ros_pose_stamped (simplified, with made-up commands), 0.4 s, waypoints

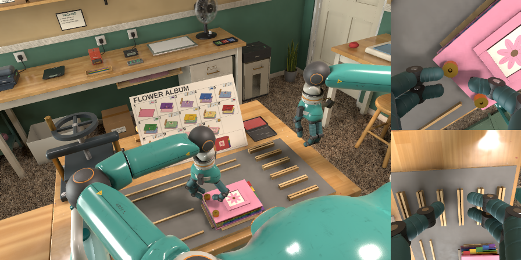R 430 -292 1029, 1 1 -100, -100 1 -1, 30, tips 0 -24 145, 12 23 146, -12 23 147. L 397 82 951, 1 0 -100, -70 -71 0, 28, tips 0 23 130, 12 -22 131, -12 -22 130. Base. Camera -157 262 1638, 78 -23 -59, -35 -93 -10
right_pose: {position: {x: 0.4303, y: -0.2920, z: 1.0286}, orientation: {x: -0.702, y: 0.712, z: -0.001, w: 0.007}}
right_gripper: {position: 0.0296}
right_thumb: {thumb_x: 0.0000, thumb_y: -0.0238, thumb_z: 0.1449}
right_index: {index_x: 0.0115, index_y: 0.0225, index_z: 0.1462}
right_middle: {middle_x: -0.0115, middle_y: 0.0231, middle_z: 0.1469}
left_pose: {position: {x: 0.3969, y: 0.0821, z: 0.9508}, orientation: {x: 0.926, y: -0.378, z: 0.003, w: 0.000}}
left_gripper: {position: 0.0278}
left_thumb: {thumb_x: 0.0000, thumb_y: 0.0231, thumb_z: 0.1296}
left_index: {index_x: 0.0115, index_y: -0.0222, index_z: 0.1310}
left_middle: {middle_x: -0.0115, middle_y: -0.0215, middle_z: 0.1305}
base: {forward: 0.0000, left: 0.0000, turn_left: 0.000}

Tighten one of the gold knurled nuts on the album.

right_pose: {position: {x: 0.4301, y: -0.2920, z: 1.0287}, orientation: {x: -0.702, y: 0.712, z: -0.001, w: 0.007}}
right_gripper: {position: 0.0298}
right_thumb: {thumb_x: 0.0000, thumb_y: -0.0239, thumb_z: 0.1449}
right_index: {index_x: 0.0115, index_y: 0.0229, index_z: 0.1463}
right_middle: {middle_x: -0.0115, middle_y: 0.0232, middle_z: 0.1470}
left_pose: {position: {x: 0.3394, y: 0.0834, z: 0.9499}, orientation: {x: 0.982, y: -0.191, z: 0.003, w: 0.001}}
left_gripper: {position: 0.0280}
left_thumb: {thumb_x: 0.0000, thumb_y: 0.0234, thumb_z: 0.1296}
left_index: {index_x: 0.0115, index_y: -0.0220, index_z: 0.1311}
left_middle: {middle_x: -0.0115, middle_y: -0.0217, middle_z: 0.1305}
base: {forward: 0.0000, left: -0.0001, turn_left: 0.000}
